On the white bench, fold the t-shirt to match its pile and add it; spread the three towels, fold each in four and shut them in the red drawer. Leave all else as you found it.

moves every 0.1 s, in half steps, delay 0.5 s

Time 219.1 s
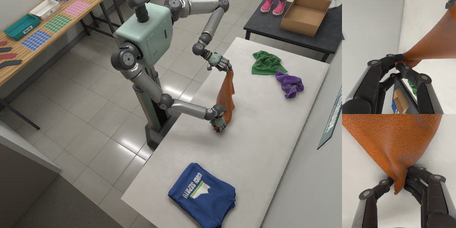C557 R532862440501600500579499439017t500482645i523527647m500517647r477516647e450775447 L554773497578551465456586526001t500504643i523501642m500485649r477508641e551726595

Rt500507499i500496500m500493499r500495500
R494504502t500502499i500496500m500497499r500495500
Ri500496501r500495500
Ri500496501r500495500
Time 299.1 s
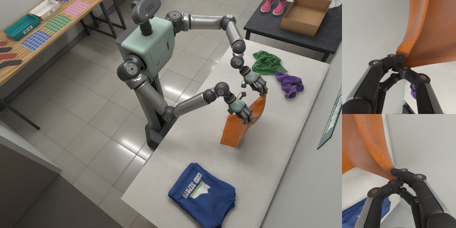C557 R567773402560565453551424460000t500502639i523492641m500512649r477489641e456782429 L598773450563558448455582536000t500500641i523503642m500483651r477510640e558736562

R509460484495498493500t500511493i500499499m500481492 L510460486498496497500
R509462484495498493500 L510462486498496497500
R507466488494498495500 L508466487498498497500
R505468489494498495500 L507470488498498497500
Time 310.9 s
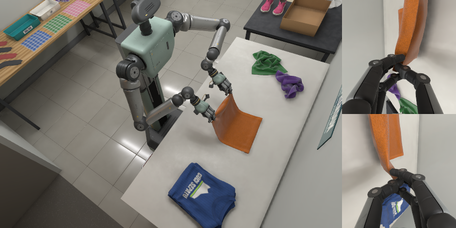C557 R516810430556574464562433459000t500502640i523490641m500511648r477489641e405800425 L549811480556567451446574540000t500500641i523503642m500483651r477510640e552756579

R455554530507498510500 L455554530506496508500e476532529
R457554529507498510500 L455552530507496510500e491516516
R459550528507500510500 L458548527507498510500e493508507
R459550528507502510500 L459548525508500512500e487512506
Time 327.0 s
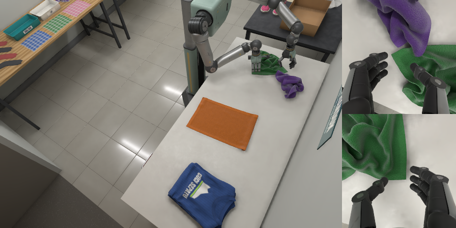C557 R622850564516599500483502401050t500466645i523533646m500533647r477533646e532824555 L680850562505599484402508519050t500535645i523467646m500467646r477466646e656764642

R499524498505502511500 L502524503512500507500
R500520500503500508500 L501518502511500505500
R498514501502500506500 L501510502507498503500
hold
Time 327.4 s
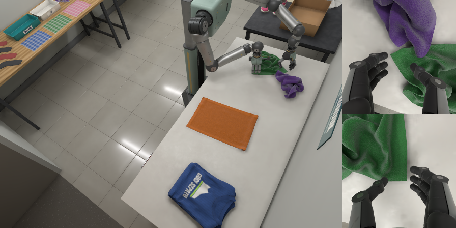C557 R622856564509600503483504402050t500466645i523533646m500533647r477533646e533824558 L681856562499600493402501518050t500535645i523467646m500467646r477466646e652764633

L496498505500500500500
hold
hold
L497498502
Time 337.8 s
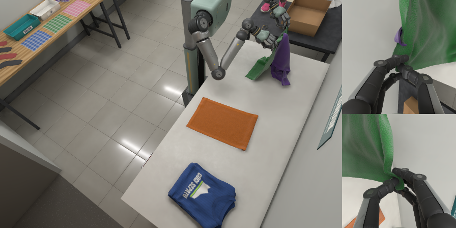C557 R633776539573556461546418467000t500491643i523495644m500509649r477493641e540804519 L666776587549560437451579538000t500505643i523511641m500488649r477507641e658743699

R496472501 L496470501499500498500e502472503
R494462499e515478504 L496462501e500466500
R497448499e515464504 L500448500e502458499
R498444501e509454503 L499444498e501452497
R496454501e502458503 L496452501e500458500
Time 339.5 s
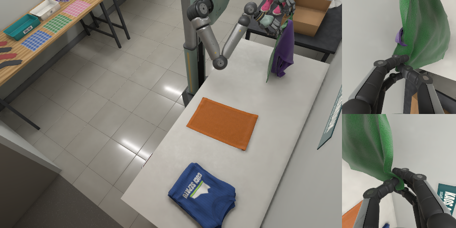C557 R633746539573556461546418467000t500491643i523495644m500509649r477493641e542776519 L665745587549560436452579537000t500505643i523511641m500488649r477507641e658713699

R496490501e493486500
Re499498503
hold
hold
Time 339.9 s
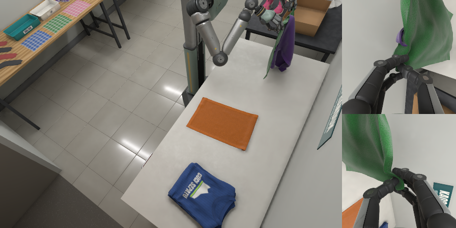C557 R633738538573556461546418467000t500491643i523495644m500509649r477493641e541767519 L666737587549560436452579537000t500505643i523511641m500488649r477507641e658705699

hold
hold
hold
hold
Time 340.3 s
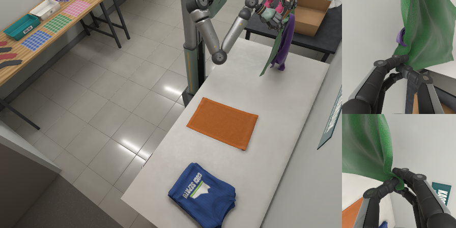C557 R633737538573556461546418467000t500491643i523495644m500509649r477493641e540765518 L665737587549560437452579537000t500505643i523511641m500488649r477507641e658703699

hold
hold
hold
hold
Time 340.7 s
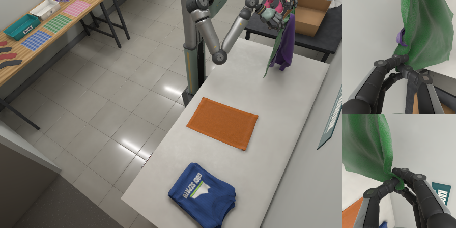C557 R633737539573556461546418467000t500491643i523495644m500509649r477493641e540765518 L665737587549560436452579537000t500505643i523511641m500488649r477507641e658703699

hold
hold
hold
hold
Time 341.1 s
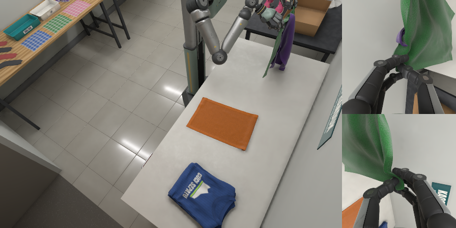C557 R633737538573556461546418467000t500491643i523495644m500509649r477493641e540765518 L665737587549560436452579537000t500505643i523511641m500488649r477507641e658703699

hold
hold
hold
hold
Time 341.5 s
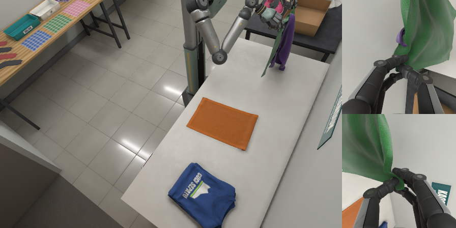C557 R633737539573556461546418467000t500491643i523495644m500509649r477493641e540765518 L665737587549560436452579537000t500505643i523511641m500488649r477507641e658703699

hold
hold
hold
hold
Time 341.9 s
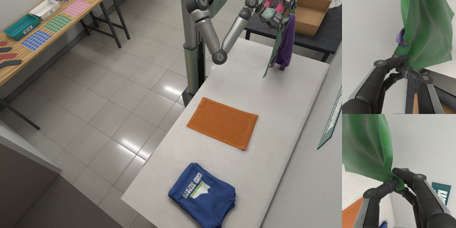C557 R633737539573556461546418467000t500491643i523495644m500509649r477493641e540765518 L665737587549560436452579537000t500505643i523511641m500488649r477507641e658703699

hold
hold
hold
hold
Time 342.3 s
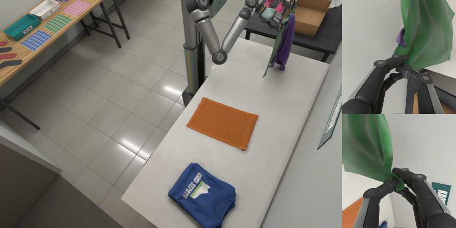C557 R633737539573556461546418467000t500491643i523495644m500509649r477493641e540765518 L665737587549560436452579537000t500505643i523511641m500488649r477507641e658703699

hold
hold
hold
hold
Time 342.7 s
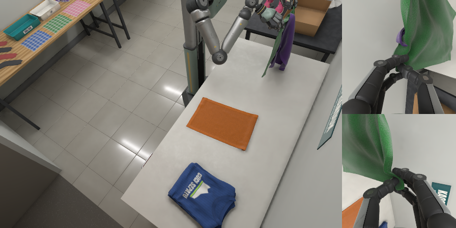C557 R633737539573556461546418467000t500491643i523495644m500509649r477493641e540765518 L665737587549560436452579537000t500505643i523511641m500488649r477507641e658703699

hold
hold
hold
hold
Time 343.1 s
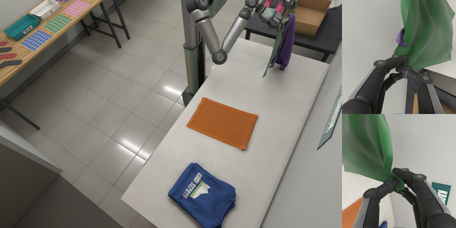C557 R633737539573556461546418467000t500491643i523495644m500509649r477493641e540765518 L665737587549560436452579537000t500505643i523511641m500488649r477507641e658703699

hold
hold
hold
hold
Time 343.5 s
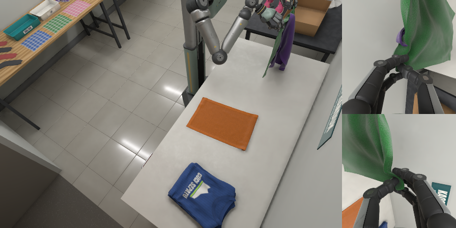C557 R633737539573556461546418467000t500491643i523495644m500509649r477493641e540765518 L665737587549560436452579537000t500505643i523511641m500488649r477507641e658703699

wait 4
B500499500
B499498500
hold
B499498500
B498498500
B498497500
B498497500
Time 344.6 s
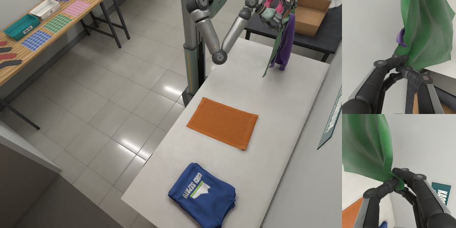C557 R632737538573556461546418467000t500491643i523495644m500509649r477493641e540765518 L665737587549560436452579537000t500505643i523511641m500488649r477507641e657703699

B498497500
B498497500
B498496500
B498496500
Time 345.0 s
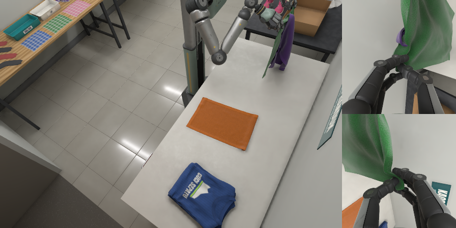C557 R631737538573556461546418467000t500491643i523495644m500509649r477493641e539765518 L664737587549560436452579537000t500505643i523511641m500488649r477507641e656703699

B498496500
B498496500
B497496500
B497496499
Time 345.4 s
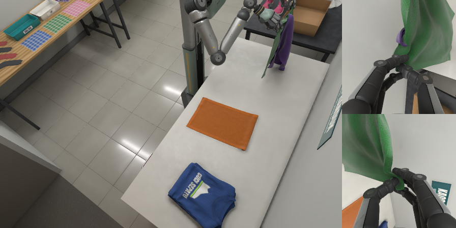C557 R630737537573556461546418467000t500491643i523495644m500509649r477493641e537765517 L662737586549560436452579537000t500505643i523511641m500488649r477507641e655703698

B497495499
B498495500
B497495500
B497495500
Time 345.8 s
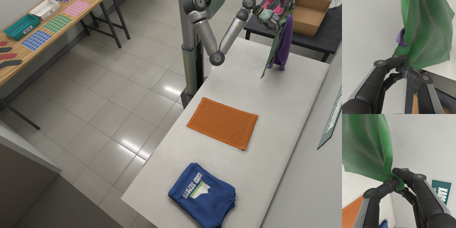C557 R628737536573556461546418467000t500491643i523495644m500509649r477493641e535765516 L660737585549560436452579537000t500505643i523511641m500488649r477507641e653703697

B497495500
B498496500
B497496500
B497496500
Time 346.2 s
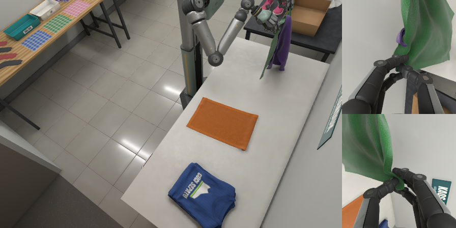C557 R625737535573556461546418467000t500491643i523495644m500509649r477493641e533765515 L658737583549560436452579537000t500505643i523511641m500488649r477507641e651703696

B497495500
B498495500
B498496500
B498496500
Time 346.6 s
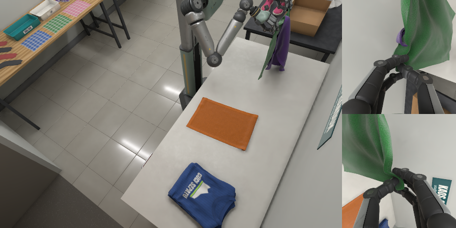C557 R623737534573556461546418467000t500491643i523495644m500509649r477493641e531765514 L656737583549560436452579537000t500505643i523511641m500488649r477507641e649703695

L498498501 B498496500
B498496500
B498497500
B498497500
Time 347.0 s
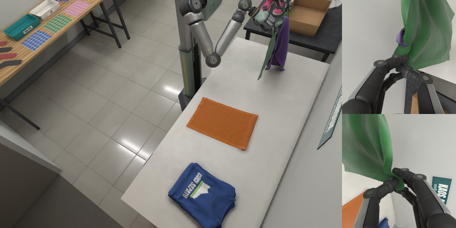C557 R621737533573556461546418467000t500491643i523495644m500509649r477493641e529765513 L654737582549560436452579537000t500505643i523511641m500488649r477507641e647703694

B498497500
hold
B498498500
hold
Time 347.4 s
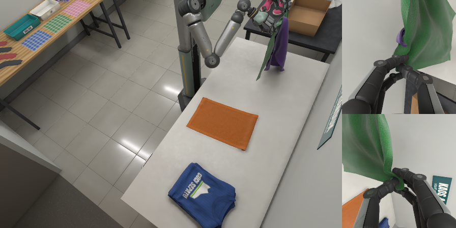C557 R620737532573556461546418467000t500491643i523495644m500509649r477493641e527765512 L653737581549560436452579537000t500505643i523511641m500488649r477507641e645703693

B499498500
hold
B499499500
hold
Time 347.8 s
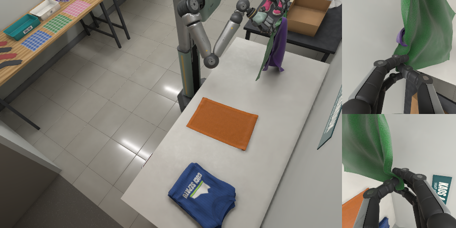C557 R619737532573556461546418467000t500491643i523495644m500509649r477493641e526765512 L652737580549560436452579537000t500505643i523511641m500488649r477507641e644703693

hold
B500499500
hold
hold
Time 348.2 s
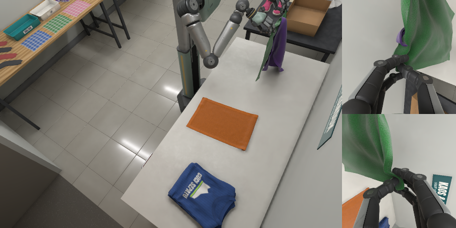C557 R618737531573556461546418467000t500491643i523495644m500509649r477493641e525765512 L651737580549560436452579537000t500505643i523511641m500488649r477507641e643703693

B500499499
B499498499
hold
B499498501
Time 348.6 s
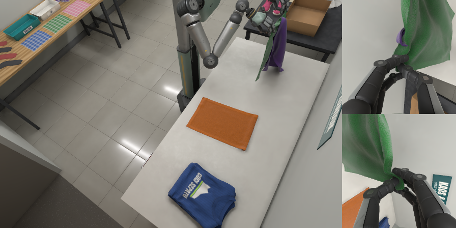C557 R618737531573556461546418467000t500491643i523495644m500509649r477493641e525765511 L651737580549560436452579537000t500505643i523511641m500488649r477507641e643703692

B498498500
B498497500
B498497500
B498497500
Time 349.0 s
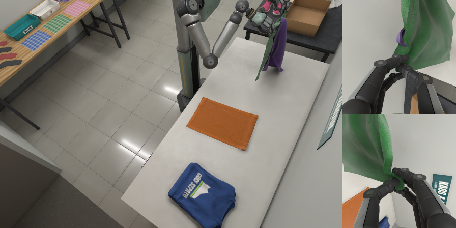C557 R617737531573556461546418467000t500491643i523495644m500509649r477493641e524765511 L650737579549560436452579537000t500505643i523511641m500488649r477507641e643703692

B498497500
B498496500
B498496500
B498496500
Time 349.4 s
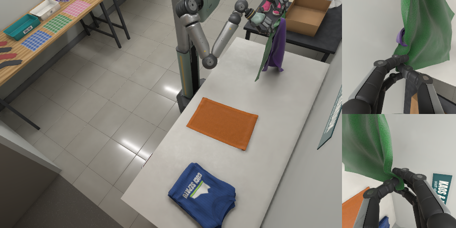C557 R616737531573556461546418467000t500491643i523495644m500509649r477493641e523765510 L649737579549560436452579537000t500505643i523511641m500488649r477507641e641703691

B497496500
B497495500
B497495500
B498495500
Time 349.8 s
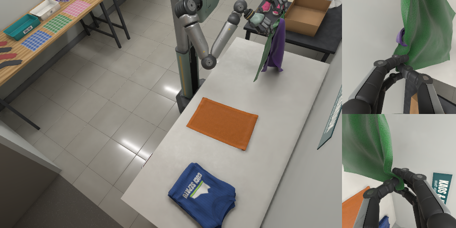C557 R614737530573556461546418467000t500491643i523495644m500509649r477493641e522765510 L647737578549560436452579537000t500505643i523511641m500488649r477507641e640703691

B497496499
B497496499
B497495500
B498495500
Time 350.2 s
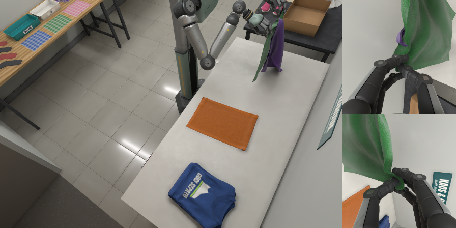C557 R612737529573556461546418467000t500491643i523495644m500509649r477493641e520765509 L645737577549560436452579537000t500505643i523511641m500488649r477507641e637703690

B497495500
B497496500
B497495500
R496498501 B498496500
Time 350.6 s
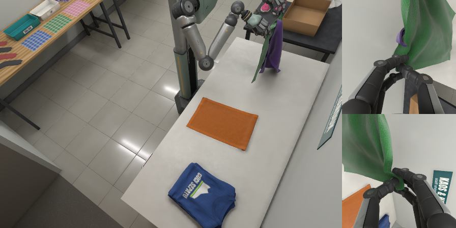C557 R610737528573556461546418467000t500491643i523495644m500509649r477493641e517765508 L643737576549560436452579537000t500505643i523511641m500488649r477507641e635703688

B498496500
B498496500
B497496500
B497496500
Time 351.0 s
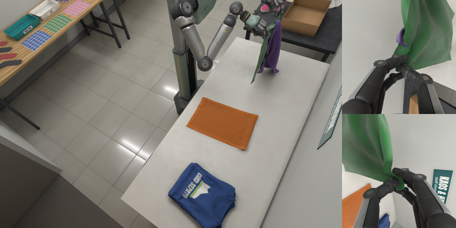C557 R607737526573556461546418467000t500491643i523495644m500509649r477493641e515765507 L641737575549560436452579537000t500505643i523511641m500488649r477507641e633703687

B498496500
B499497500
B498497500
hold
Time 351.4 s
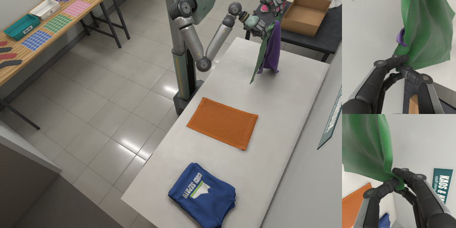C557 R606737526573556461546418467000t500491643i523495644m500509649r477493641e513765506 L639737574549560436452579537000t500505643i523511641m500488649r477507641e632703687

B499498500
B499498500
hold
B499498500
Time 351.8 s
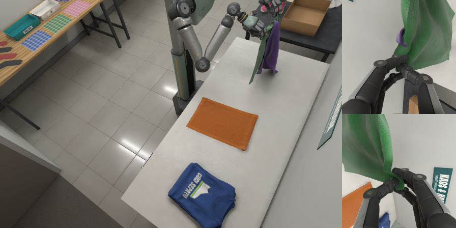C557 R604737525573556461546418467000t500491643i523495644m500509649r477493641e512765505 L637737573549560436452579537000t500505643i523511641m500488649r477507641e630703686

hold
hold
hold
hold
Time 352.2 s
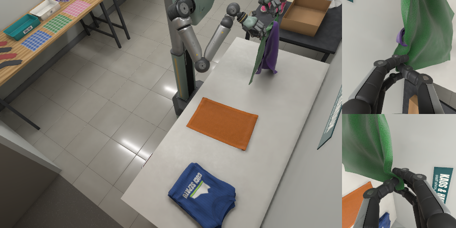C557 R604737525573556461546418467000t500491643i523495644m500509649r477493641e511765505 L637737573549560436452579537000t500505643i523511641m500488649r477507641e629703686

hold
B499499500
hold
B499498500
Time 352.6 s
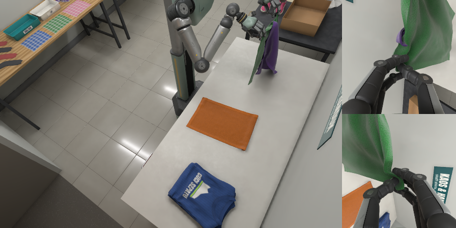C557 R603737524573556461546418467000t500491643i523495644m500509649r477493641e511765505 L636737573549560436452579537000t500505643i523511641m500488649r477507641e629703685

hold
B499498500
B498498500
B498497500
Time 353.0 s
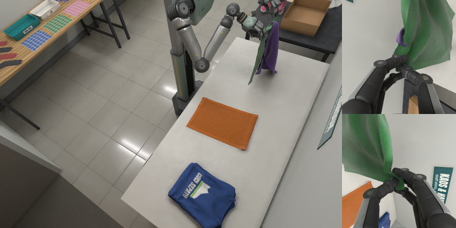C557 R603737524573556461546418467000t500491643i523495644m500509649r477493641e510765504 L636737573549560436452579537000t500505643i523511641m500488649r477507641e628703685

B498497500
B498497500
B498496499
B498496499
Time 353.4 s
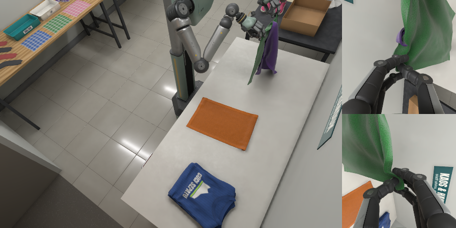C557 R602737524573556461546418467000t500491643i523495644m500509649r477493641e509765504 L635737572549560436452579537000t500505643i523511641m500488649r477507641e628703685

B498496500
B498496500
B497496500
B497496500
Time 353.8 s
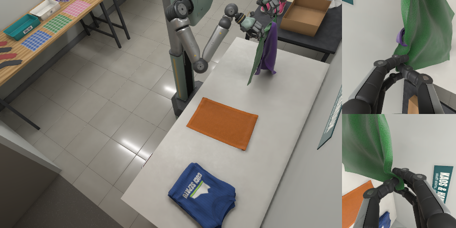C557 R600737523573556461546418467000t500491643i523495644m500509649r477493641e508765503 L633737572549560436452579538000t500505643i523511641m500488649r477507641e626703684

B497496500
B498495500
B497495500
B497495500
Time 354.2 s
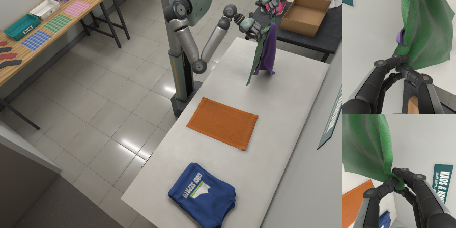C557 R599737522573556461546418467000t500491643i523495644m500509649r477493641e506765502 L632737570549560436452579538000t500505643i523511641m500488649r477507641e624703683

B497496500
B498495500
B497495500
B497495500
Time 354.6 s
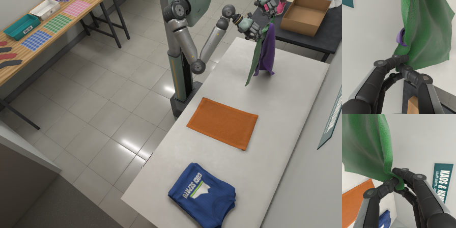C557 R596737521573556461546418467000t500491643i523495644m500509649r477493641e504765501 L630737570549560436452579538000t500505643i523511641m500488649r477507641e622703682

B497496500
B498496500
B498496500
B498496500
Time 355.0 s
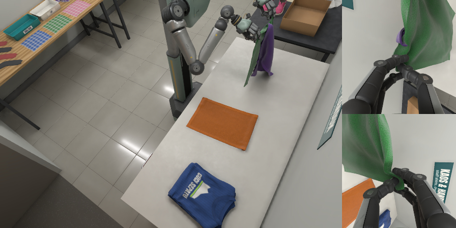C557 R594737520573556461546418467000t500491643i523495644m500509649r477493641e502765500 L627737569549560436452579538000t500505643i523511641m500488649r477507641e620703681

B498496500
B498496499
B498496499
B498497500
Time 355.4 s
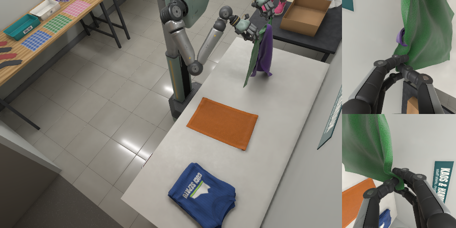C557 R592737519573556461546418467000t500491643i523495644m500509649r477493641e500765500 L625737568549560436452579538000t500505643i523511641m500488649r477507641e618703680

B498497500
B498498500
B498498500
B499498500
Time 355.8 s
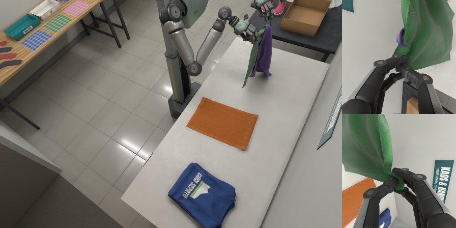C557 R590737518573556461546418467000t500491643i523495644m500509649r477493641e498765499 L623737566548560436452579538000t500505643i523511641m500488649r477507641e617703679

B499498500
hold
B499499500
hold
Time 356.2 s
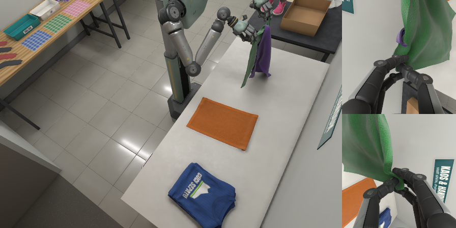C557 R589737518573556461546418467000t500491643i523495644m500509649r477493641e496765498 L622737566548560436452579538000t500505643i523511641m500488649r477507641e615703679

hold
hold
B500499500
hold
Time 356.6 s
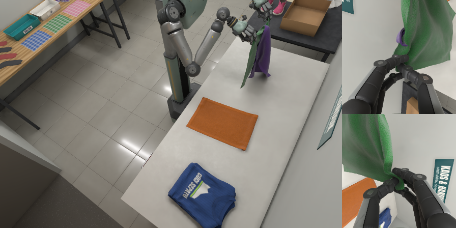C557 R589737517573556461546418467000t500491643i523495644m500509649r477493641e496765498 L622737566548560436452579538000t500505643i523511641m500488649r477507641e615703678

B499499500
B499498500
hold
B499498500
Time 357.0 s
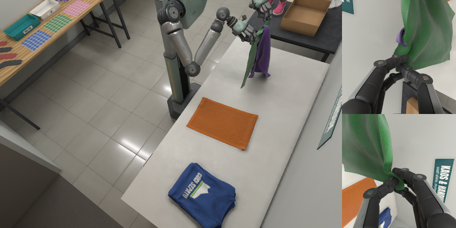C557 R588737517573556461546418467000t500491643i523495644m500509649r477493641e496765498 L622737566548560436452579538000t500505643i523511641m500488649r477507641e614703678

B498497500
B498496500
B498496500
B498497500
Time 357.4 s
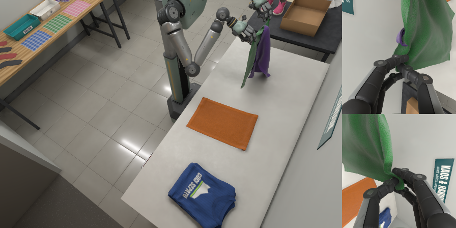C557 R588737517573556461546418467000t500491643i523495644m500509649r477493641e495765497 L621737565549560436452579538000t500505643i523511641m500488649r477507641e614703678

B497497500
B497496500
B497495500
B498495500
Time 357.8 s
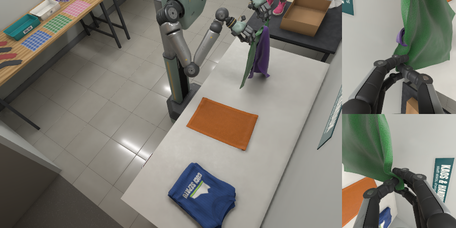C557 R586737516573556461546418467000t500491643i523495644m500509649r477493641e493765497 L619737565548560436452579538000t500505643i523511641m500488649r477507641e612703677

B498496500
B497496500
B497495499
B497495499
